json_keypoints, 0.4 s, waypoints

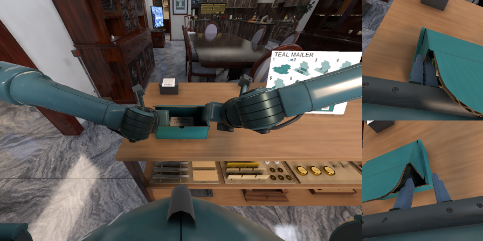R 432 -112 956, 72 11 -69, -2 -99 -17, 36. L 473 93 924, 81 0 -58, 3 -100 4, 2. Base. Head 0 42. Camera 112 1 1225, 74 0 -67, 0 -100 0
{"right": {"points": [345.5, -124.5, 1038.0, 432.1, -84.2, 960.3, 431.3, -139.1, 950.8]}, "left": {"points": [375.0, 93.4, 993.8, 473.0, 82.2, 924.7, 472.4, 103.9, 923.7]}, "base": [0.0, 0.0, 0.000], "head": [-0.001, 0.733]}

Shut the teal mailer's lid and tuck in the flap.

{"right": {"points": [364.8, -205.7, 1058.0, 426.4, -128.4, 984.6, 424.3, -175.3, 954.6]}, "left": {"points": [376.7, 93.2, 992.6, 472.2, 83.0, 920.0, 471.6, 103.0, 919.1]}, "base": [0.1, -0.2, 0.001]}
